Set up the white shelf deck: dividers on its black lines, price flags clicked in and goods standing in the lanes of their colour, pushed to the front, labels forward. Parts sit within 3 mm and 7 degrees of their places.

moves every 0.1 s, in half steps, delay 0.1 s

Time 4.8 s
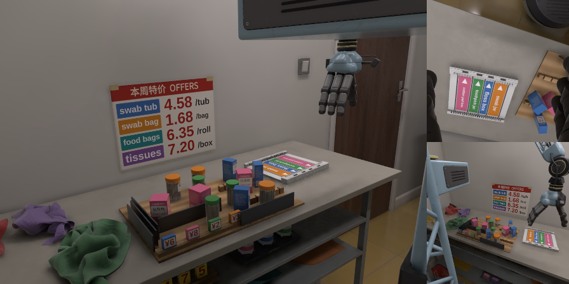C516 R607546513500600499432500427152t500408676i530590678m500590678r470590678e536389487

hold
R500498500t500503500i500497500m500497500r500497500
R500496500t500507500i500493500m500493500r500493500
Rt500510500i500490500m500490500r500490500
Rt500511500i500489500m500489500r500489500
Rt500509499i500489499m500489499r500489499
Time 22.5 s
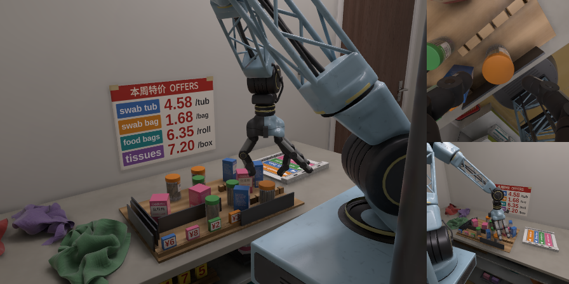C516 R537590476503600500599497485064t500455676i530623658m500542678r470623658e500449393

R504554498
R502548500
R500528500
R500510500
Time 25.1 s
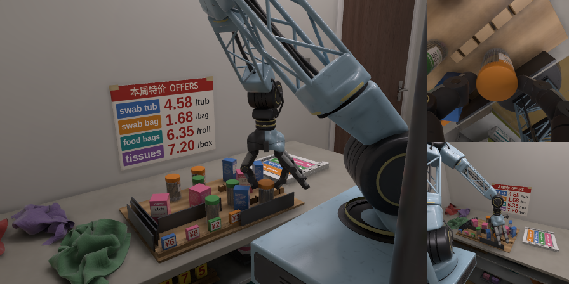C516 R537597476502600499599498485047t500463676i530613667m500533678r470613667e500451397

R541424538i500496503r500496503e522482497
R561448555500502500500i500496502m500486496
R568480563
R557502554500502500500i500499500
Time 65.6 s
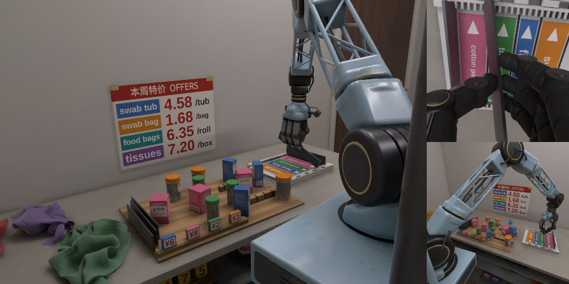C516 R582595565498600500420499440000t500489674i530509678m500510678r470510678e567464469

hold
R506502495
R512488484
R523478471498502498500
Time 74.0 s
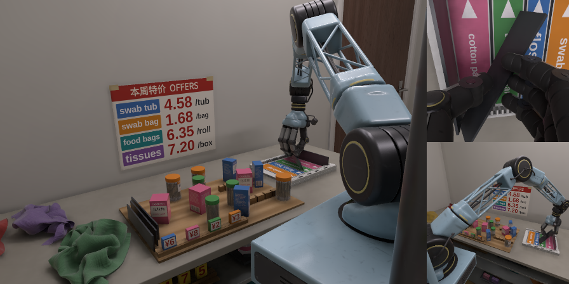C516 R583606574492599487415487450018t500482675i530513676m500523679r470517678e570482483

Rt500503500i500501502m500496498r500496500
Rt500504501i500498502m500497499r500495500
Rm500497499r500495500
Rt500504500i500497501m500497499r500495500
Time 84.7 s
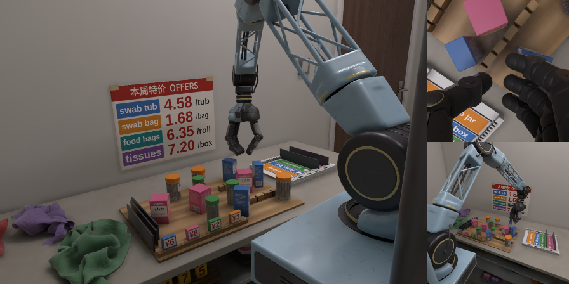C516 R520589531499599484412507547014t500480676i530518678m500518678r470518678e525455445

R397500441507566489500e432494433
R399500441507566489500e434496433
R397498441507566489500e436500431
R396500439507566491500e436506431
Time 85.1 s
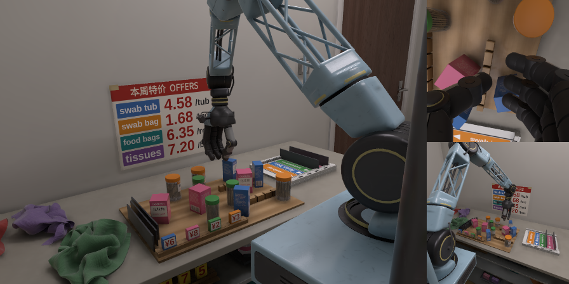C516 R498589518501599489446510583014t500480676i530518678m500518678r470518678e511455430

R397500441507566491500e437510429
R397500441507566493500e437514429
R397500441507566493500e437518427
R399500441509568495500e439522424
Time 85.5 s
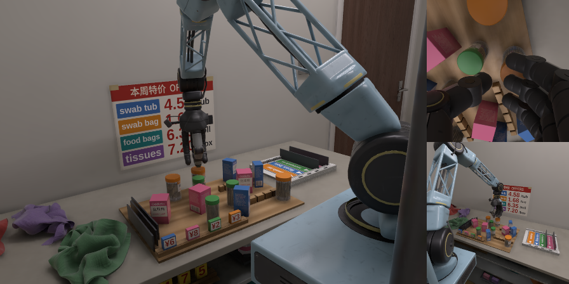C516 R476589506503600494492507599014t500480676i530518678m500518678r470518678e497458415

R397500441509568495500e441526422
R397502441509566495500e441532422
R397504441510566497500e441538422
R398508439510566499500e441544422
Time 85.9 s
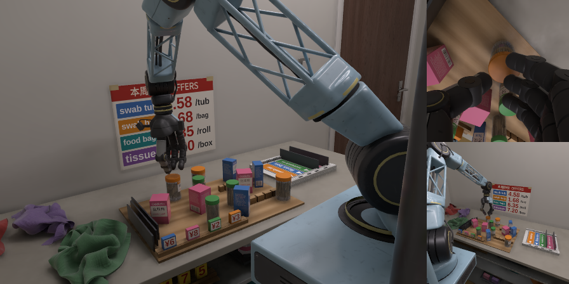C516 R454589493506600499540499591014t500480676i530518678m500518678r470518678e484464398

R401514441510566499500
R407522446510560499500
R423532457508550499500
R451536473506532501500
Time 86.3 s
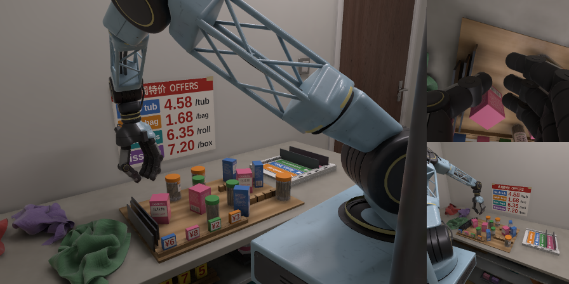C516 R434593482508600504577492564014t500480676i530518678m500518678r470518678e473475384

R476532487504516502500
R494518497500506502500
R500506498
R502500502500500500500
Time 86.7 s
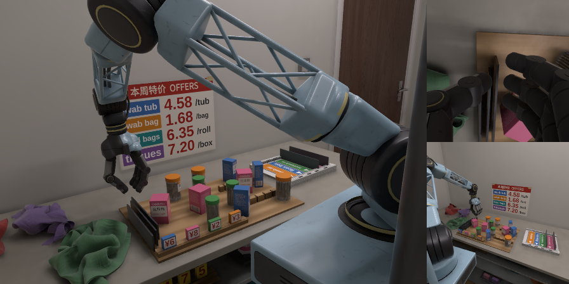C516 R429598479508600505584491554014t500480676i530518678m500518678r470518678e471479383

hold
hold
R502516500
R504532500
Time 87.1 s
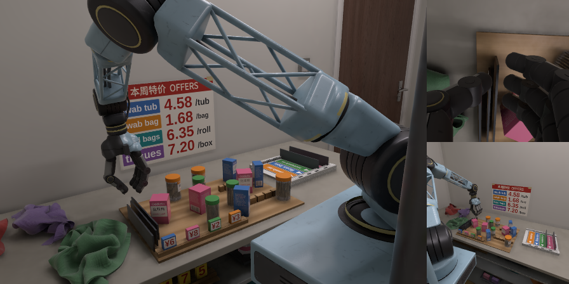C516 R429598479508600505583490554014t500480676i530518678m500518678r470518678e470479383

R502542500
R500540502e486524504
R500532502
R500524500
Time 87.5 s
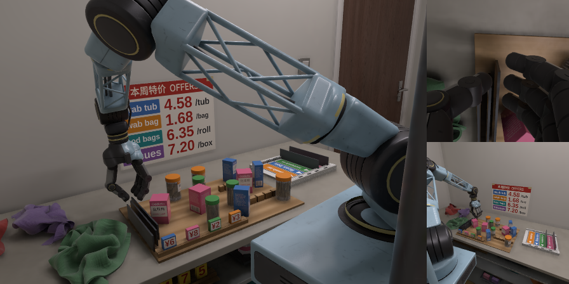C516 R429607479508600505583490554014t500480676i530518678m500518678r470518678e468484384

R502512500
R502504500
hold
hold
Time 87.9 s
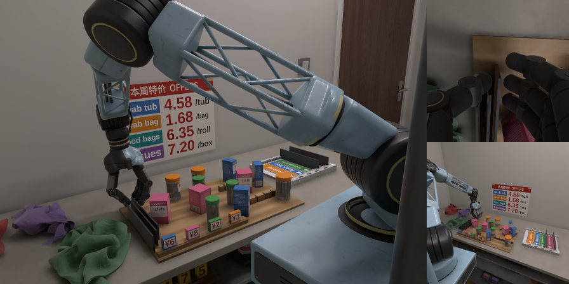C516 R429609479508600505583490554014t500480676i530518678m500518678r470518678e467484384

Rt500507500m500493500
hold
hold
hold
hold
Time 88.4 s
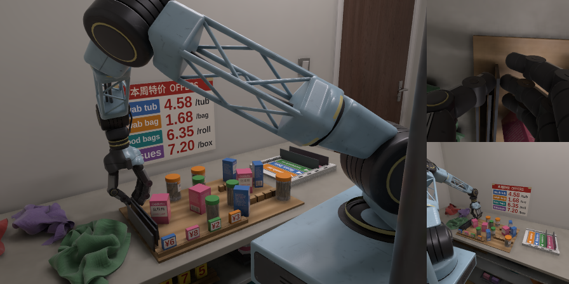C516 R429609479508600505583490554002t500486676i530518678m500512678r470518678e467484384

Rt500502500m500497499
Rt500503500m500496499
Rt500504500m500495499
Rm500495498
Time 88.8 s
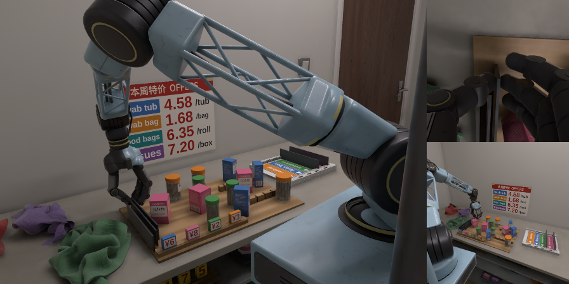C516 R429609479508600505583490554001t500487676i530518678m500511679r470518678e468484384

Rt500503499m500494498
Rt500503498m500493497
hold
R500500502
R495500511
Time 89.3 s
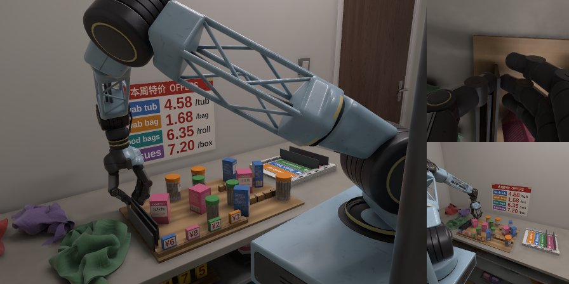C516 R429609479508600505583490554000t500487676i530518678m500511678r470518678e467484384

R488498521
R483498530
R480500535
R480500537
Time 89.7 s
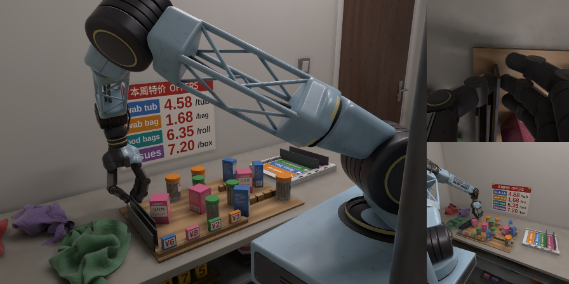C516 R426609485508600505583490554000t500487676i530518678m500511678r470518678e466488389

R480500537
R482500532
R483500528
R490498515
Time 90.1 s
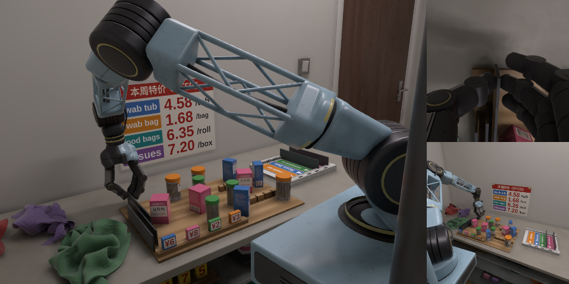C516 R422609492508600505583490554000t500487676i530518678m500511678r470518678e465492395

hold
R500500500
R500500500500500500500
hold
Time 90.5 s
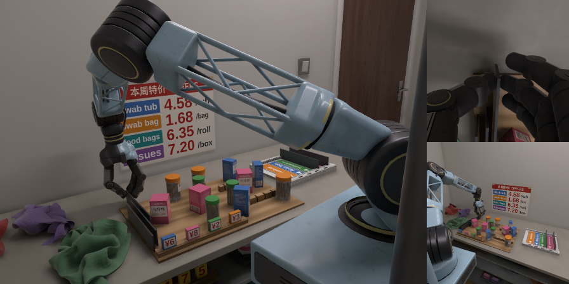C516 R421609493508600505584490554000t500487676i530518678m500511678r470518678e465492396

Rt500500499m500500499
Rt500500499m500499500
Rt500499500m500501500
Ri500501500r500501500
Rt500499500i500502500m500501500r500502500
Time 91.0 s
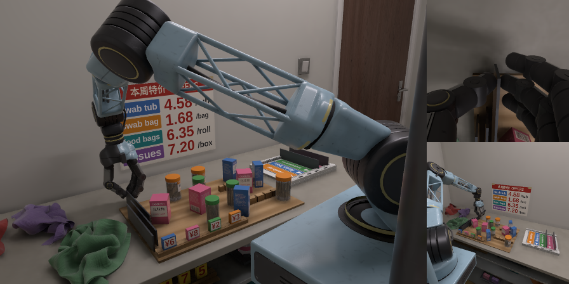C516 R421609493508600505584490554002t500486676i530518678m500512679r470518678e465492396

Rt500499500
Rt500497500i500504500m500503500r500504500
Rt500497500i500503500r500503500
R504500498t500495500i500501500m500505500r500501500
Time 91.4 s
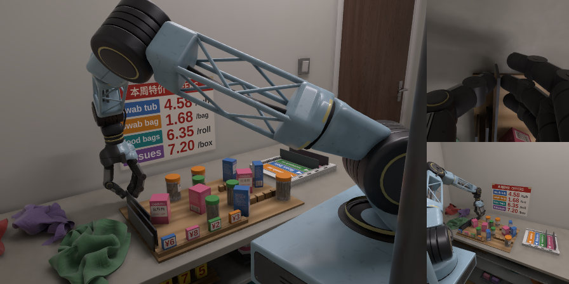C516 R421609492508600505584490554005t500485676i530521678m500514678r470520678e465492396

R512500484i500499500r500499500e500494482
R520500467i500498500r500497500
R525500457i500497500r500497500
R529498454i500497500r500497500
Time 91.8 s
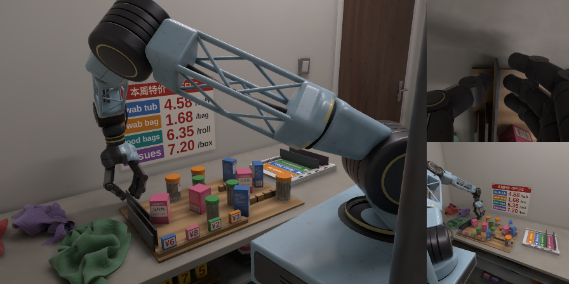C516 R424609488508600505583490554014t500481676i530520678m500518679r470520678e466489391

R527500459
R522500465
R512500481
R505500493
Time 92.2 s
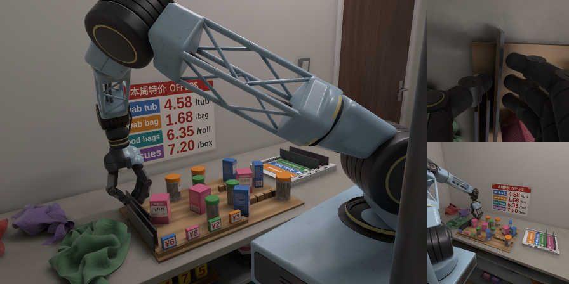C516 R429609480508600505584491554014t500480676i530518678m500518679r470518678e468484385

hold
hold
Rt500504500i500497500m500495499r500496500
Rt500505500i500496500m500494499r500495500
Rt500505500i500495500r500495500
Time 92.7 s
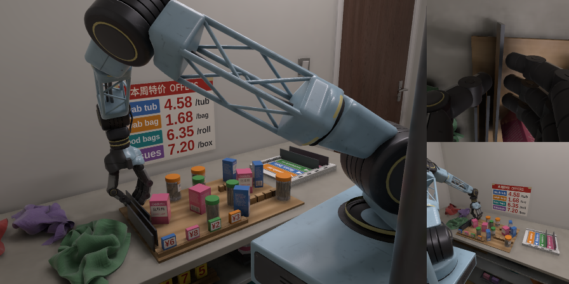C516 R430609480508600505583490554011t500482676i530517678m500516678r470516678e468484385

Rt500505500i500495500m500495500r500495500
Rt500505500i500495500m500496500r500495500
Rt500505500i500495500m500496500r500495500
Rt500500499i500495500m500501500r500499500
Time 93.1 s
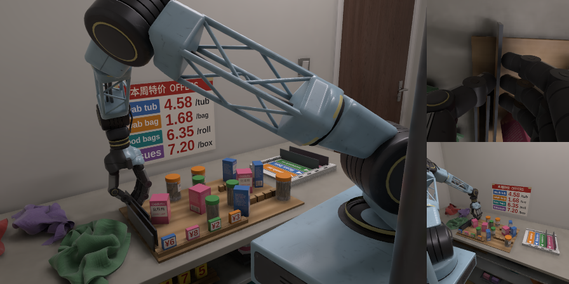C516 R430609480508600505583490554001t500486676i530511678m500511678r470511679e468484385

Rt500505498i500498499m500498499r500497499
Rt500514493i500495497m500493497r500492496
Rt500522489i500491495m500489495r500488494
R500486500t500524488i500489495m500488495r500487494
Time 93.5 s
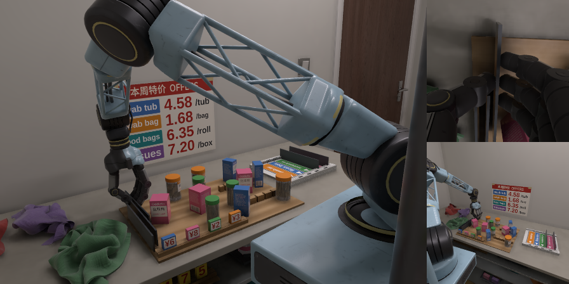C516 R430609480508600505583490554000t500487676i530510678m500510678r470510678e468484385

R500462500
R500428500t500522489e517470486
R502396500i500488495e526458483
R517386508498492498500e537446492
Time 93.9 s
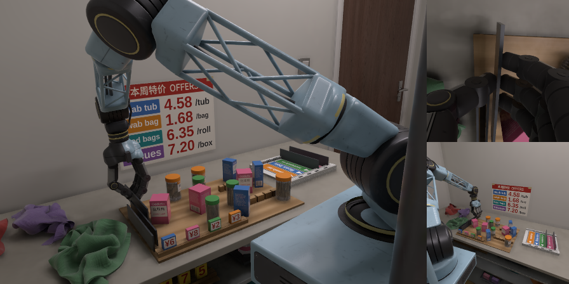C516 R430599480508600505583490554000t500488675i530510678m500510677r470509678e471478382

R545394521496474498500
R577424540494456499500
R600462551494440501500
R611488556494432501500
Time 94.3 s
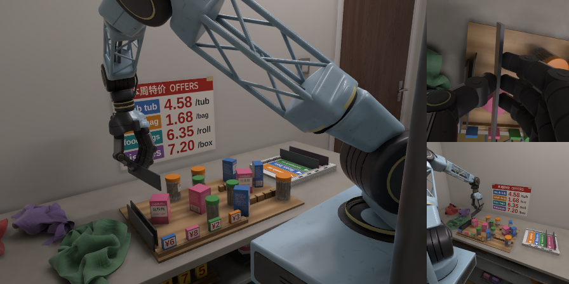C516 R441579485507600504569492572000t500488675i530510678m500510677r470509678e484463388

R615498557494430501500e561450561
R615500557494430501500
R615502557494430499500
R613500557496432500500
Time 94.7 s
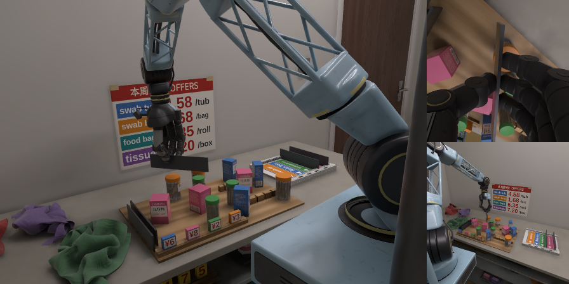C516 R465579497504600502524497597000t500488675i530510678m500510677r470509678e498453402

R611500556496432500500
R611500554496432500500e563474559
R611502554496434502500e561480557
R609502554498434502500
